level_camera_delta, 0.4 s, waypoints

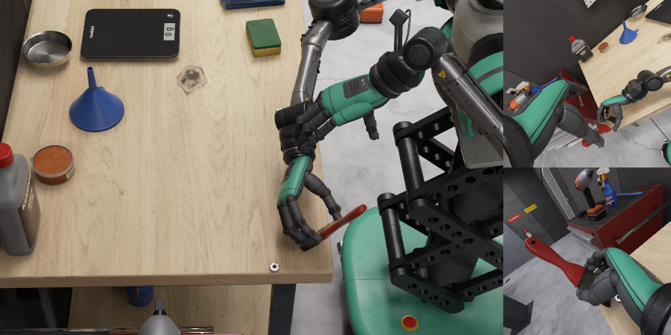R 163 1189 889, 62 43 -66, -72 -4 -70, 45, tips 15 17 124, 21 77 126, 4 77 125, -13 77 121, -28 73 109. L 166 987 927, 0 100 0, 100 0 4, 96, tips 15 12 123, 21 -106 124, 4 -106 125, -13 -107 122, -28 -104 102. Camera 1271, 2 76 65, 100 -3 0

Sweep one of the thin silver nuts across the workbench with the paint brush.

R448500556505500505485t501532491i499482496m500490498r500496499l500500500 L500500500
